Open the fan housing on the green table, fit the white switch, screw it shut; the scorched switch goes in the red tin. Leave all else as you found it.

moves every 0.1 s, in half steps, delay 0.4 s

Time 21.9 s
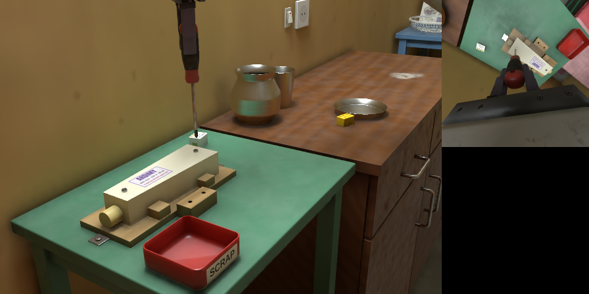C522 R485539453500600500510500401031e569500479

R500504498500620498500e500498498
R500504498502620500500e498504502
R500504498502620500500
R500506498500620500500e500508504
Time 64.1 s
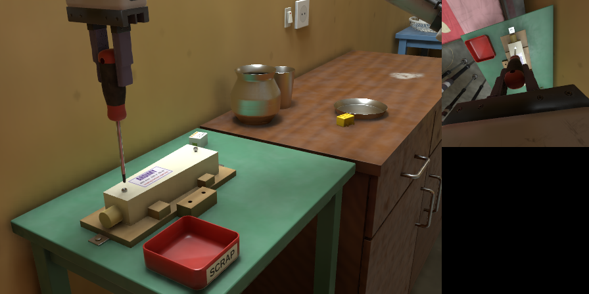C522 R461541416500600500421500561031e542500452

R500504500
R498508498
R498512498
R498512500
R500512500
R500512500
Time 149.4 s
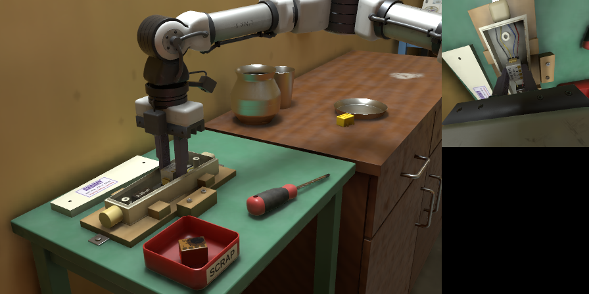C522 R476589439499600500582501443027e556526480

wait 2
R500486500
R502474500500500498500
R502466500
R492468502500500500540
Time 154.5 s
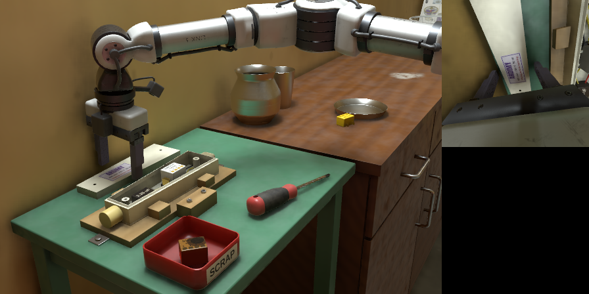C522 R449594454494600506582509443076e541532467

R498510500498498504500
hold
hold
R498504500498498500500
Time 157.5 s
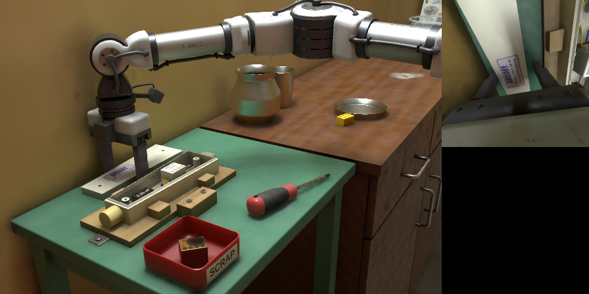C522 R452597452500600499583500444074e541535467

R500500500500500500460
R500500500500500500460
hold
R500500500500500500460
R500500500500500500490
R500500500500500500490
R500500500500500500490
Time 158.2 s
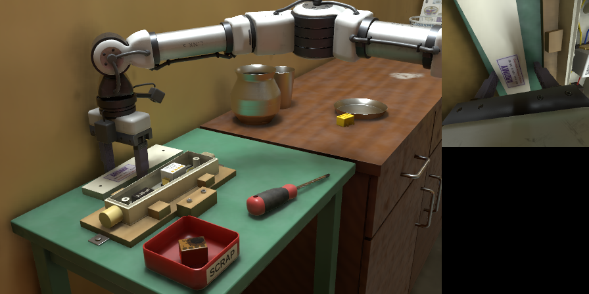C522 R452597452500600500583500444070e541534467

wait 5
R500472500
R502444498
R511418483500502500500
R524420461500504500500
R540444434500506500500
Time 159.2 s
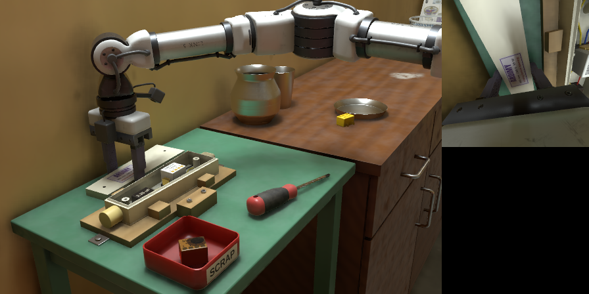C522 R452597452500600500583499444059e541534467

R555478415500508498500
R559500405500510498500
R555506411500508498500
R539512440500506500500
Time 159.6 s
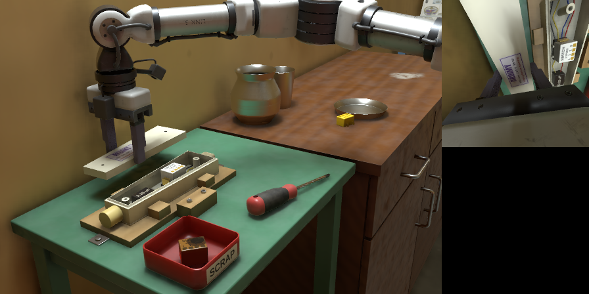C522 R455582447500600500582500443059e544525469

R520516469
R507514490
hold
hold
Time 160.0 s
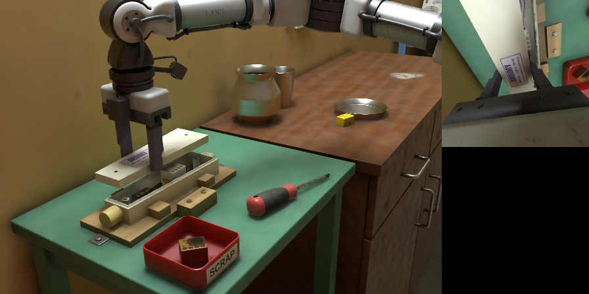C522 R467581429500600500578500438059e547523471

hold
R498502500
R498506498
R500510498
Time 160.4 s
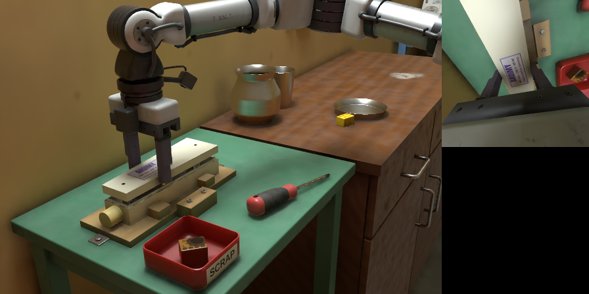C522 R468584427500600500578500437059e547524471

R500512500
R500512500
R500512500
R500512500
R500508500
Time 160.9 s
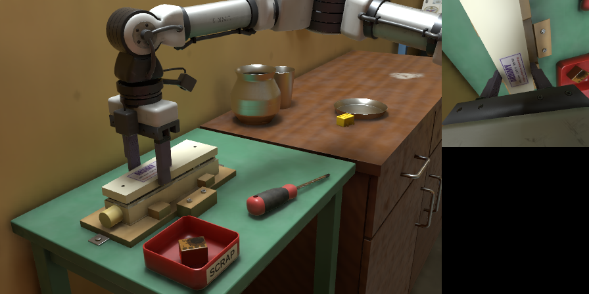C522 R468585427500600500578500437059e547524471

R500500500
hold
hold
hold
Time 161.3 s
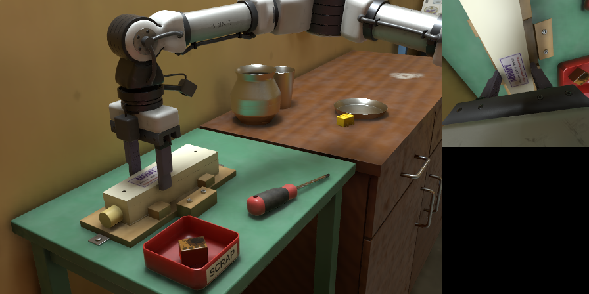C522 R468587427500600500578500437059e546525471

hold
hold
R500500500500500500518
hold
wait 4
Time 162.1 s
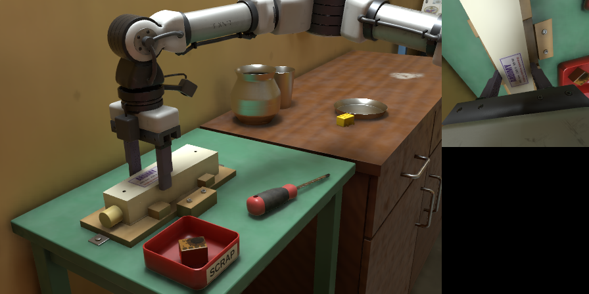C522 R468587427500600500578500437059e547525471

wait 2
R500488500
R500476500
R500468500
R502472498500494498460
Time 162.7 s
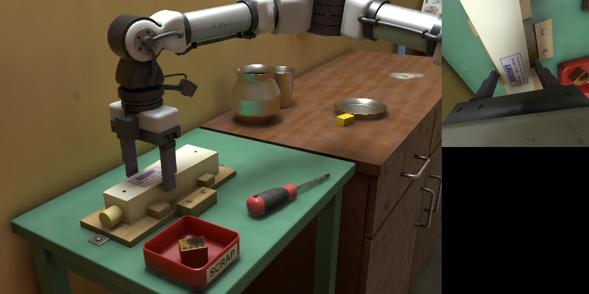C522 R468587427500600500578500437077e547525471

R510482495500474498460
R519492491498448500460
R531498488498420500500
R539500484498400500460
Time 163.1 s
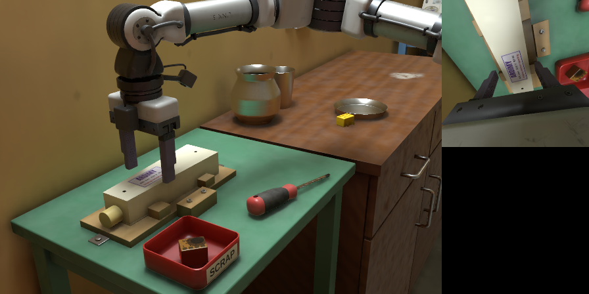C522 R468582427500600500578500438077e547523471

R543500480500392500472
R543502480500390500500
R537502482498390500500
R533504484498396500500
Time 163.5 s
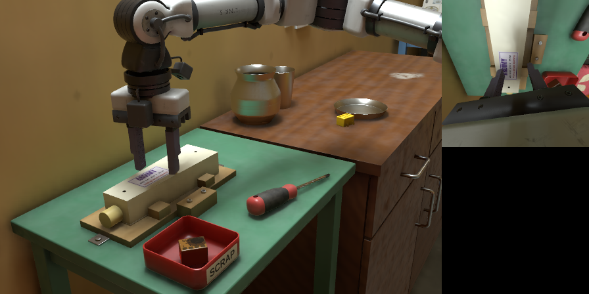C522 R473580425500600500597499475042e548523472

R527512489500424500500
R521516491500458500500
R512512495500484498500
hold
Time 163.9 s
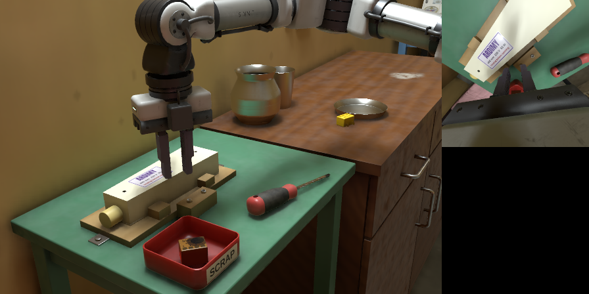C522 R481581421500600500587500549021e552525476

hold
hold
R500518500
R500536500
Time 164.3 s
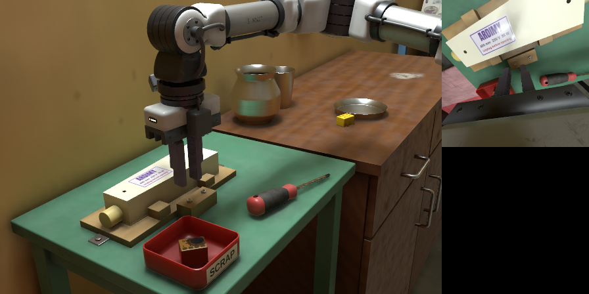C522 R484583420500600500570500571021e553527478

R500542500
R500532500
R500522498
R500516500
R500510500
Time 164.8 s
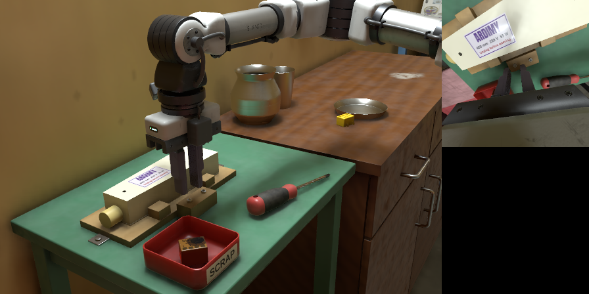C522 R484589420501600500570499571021e553530478

hold
hold
R500500500498500500496
hold
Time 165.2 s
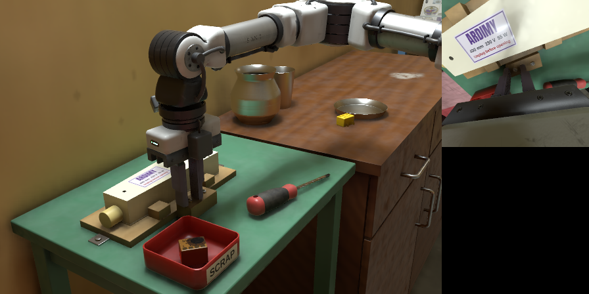C522 R484592419501600500570499571021e552531478

hold
hold
hold
R500500500500500500496
hold
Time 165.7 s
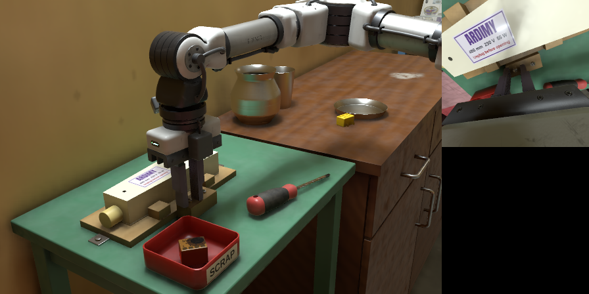C522 R484592419501600499570500571021e553532478

R500500500500500500497
hold
R500500500500500500497
hold
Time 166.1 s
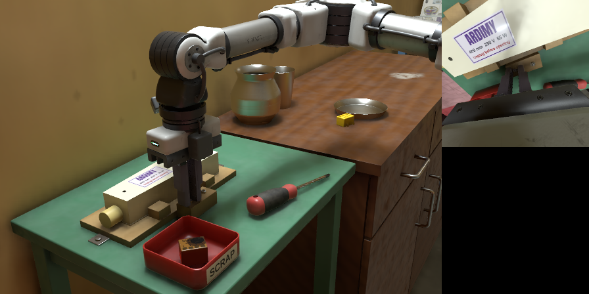C522 R484592419501600499570500571013e553532478

hold
hold
hold
R500480500
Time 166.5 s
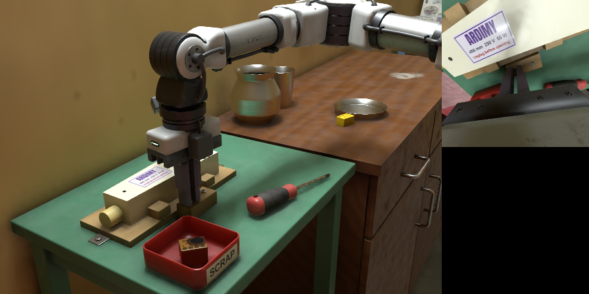C522 R484592419501600499570500571008e553532478

R500462500
R498454500
R500460500
R500456500
R494450500502496500500
R464456494500480500500
R433472488500460500500
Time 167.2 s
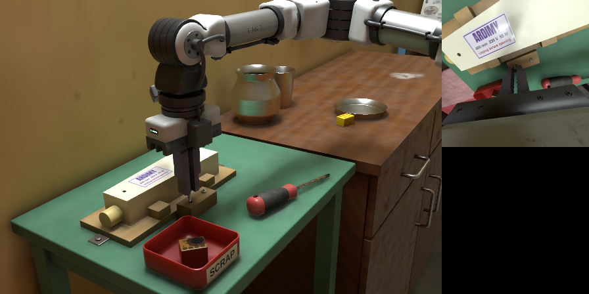C522 R484586419501600499570500571008e553529478

R411488483500448500500
R407496483500444502500
R417500484500450502500
R433502488500460502500
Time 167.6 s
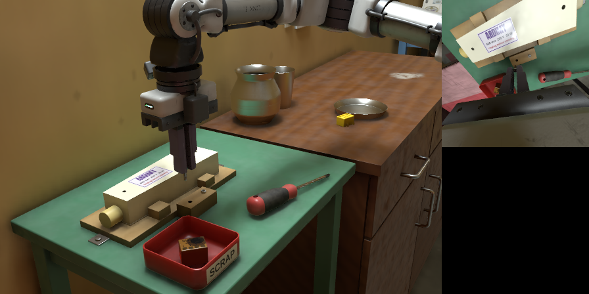C522 R480576419501600499564500577008e549525473

R462502494500476500500
R486502499
R498500500
hold
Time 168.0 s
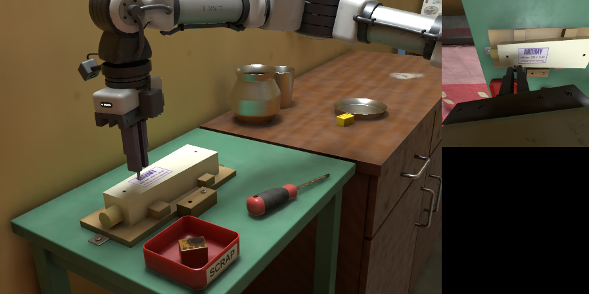C522 R463575415501600499532500595008e538526461

R500500500502500502500
R500504500
R502508500
R502512500
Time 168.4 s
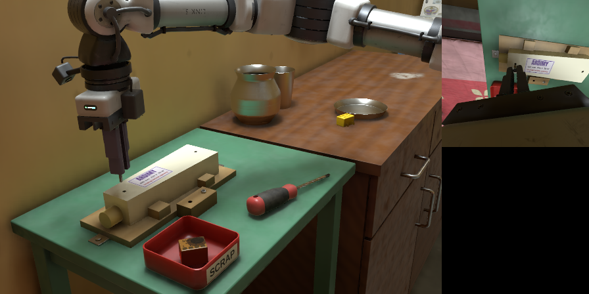C522 R459575415501600499525500597008e537526459

R500514500
R500512500
R500512500
R500512500
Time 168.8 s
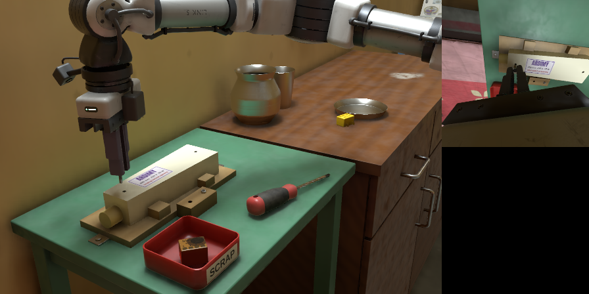C522 R459576415500600500525500597008e537527460

R500512500
R500512498
R500500500
hold
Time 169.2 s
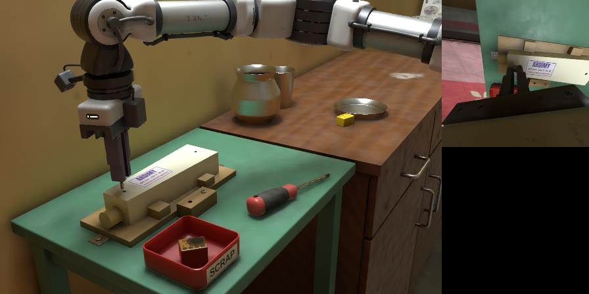C522 R459579415500600500525500597008e537528460

hold
hold
hold
hold
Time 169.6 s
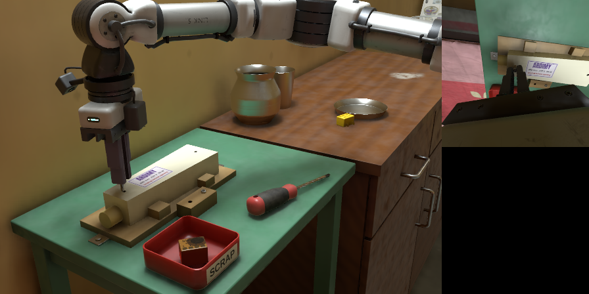C522 R459579415500600500525500597008e537528460

R500496500
R500494500
R500494500
hold
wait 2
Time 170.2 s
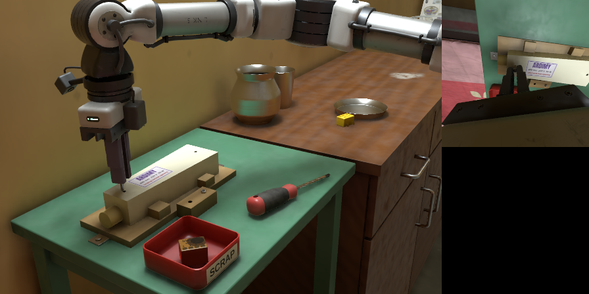C522 R459579415500600500525500597008e537528460

R494500496
R490502491
R492502492
hold
hold
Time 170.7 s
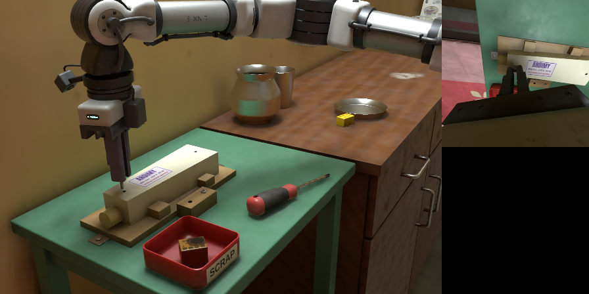C522 R459578415500600500525500597008e537528460

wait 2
R498502502
R498506502
R500510500
R502512500
R500500500
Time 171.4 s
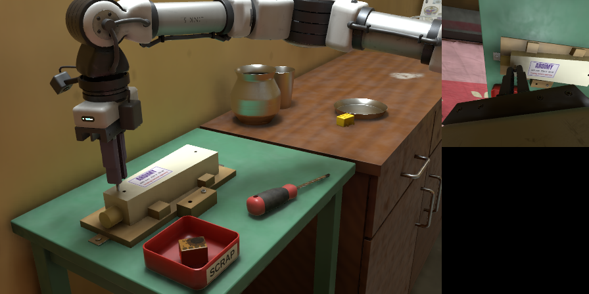C522 R458579414500600500525500597008e536528459

hold
hold
hold
hold
